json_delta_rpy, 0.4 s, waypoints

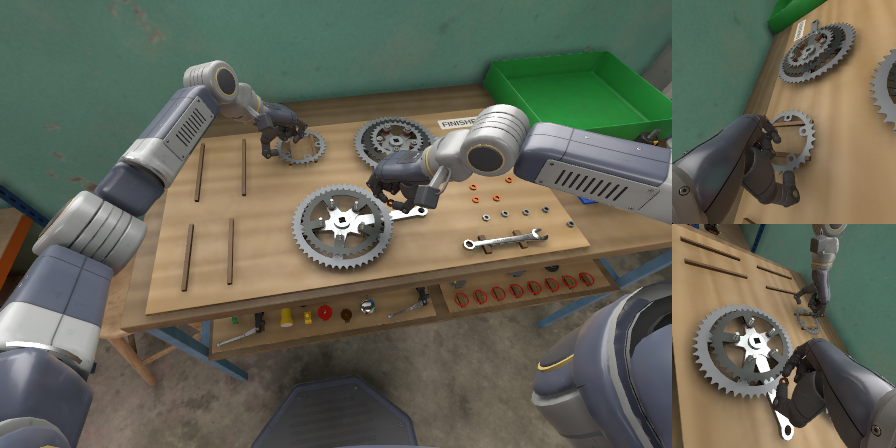R 448 -167 69, 0 0 -100, 74 67 -1, 3, tips 18 33 107, 19 58 108, 7 44 67, -10 41 59, -22 41 53. L 672 23 30, 0 0 -100, -57 82 0, 29, tips 16 -16 107, 16 -77 107, 6 -44 74, -9 -40 66, -21 -39 59. Base. Camera 104 -12 540, 55 -8 -83, -15 -99 0

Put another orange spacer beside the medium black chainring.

{"right": {"position": {"x": 4.1, "y": 99.0, "z": -1.3}, "rotation": {"roll": 0.2, "pitch": -0.1, "yaw": 13.7}, "grip": 0.00, "thumb": {"thumb_x": 0.8, "thumb_y": 2.5, "thumb_z": -1.9}, "index": {"index_x": 0.6, "index_y": -3.5, "index_z": -1.0}, "middle": {"middle_x": 0.0, "middle_y": 0.0, "middle_z": -0.1}, "ring": {"ring_x": -0.2, "ring_y": 0.1, "ring_z": 0.1}, "little": {"little_x": 0.5, "little_y": 0.0, "little_z": -0.3}}, "left": {"position": {"x": 0.2, "y": 0.4, "z": 0.3}, "thumb": {"thumb_x": -0.8, "thumb_y": -0.3, "thumb_z": -0.1}, "index": {"index_x": -0.3, "index_y": 0.0, "index_z": 0.0}, "middle": {"middle_x": 0.0, "middle_y": -0.1, "middle_z": -0.7}, "ring": {"ring_x": -0.1, "ring_y": -0.1, "ring_z": -0.8}, "little": {"little_x": -0.6, "little_y": -0.3, "little_z": -0.5}}, "base": {"forward": -0.1, "left": -0.1, "turn_left": 0.0}}
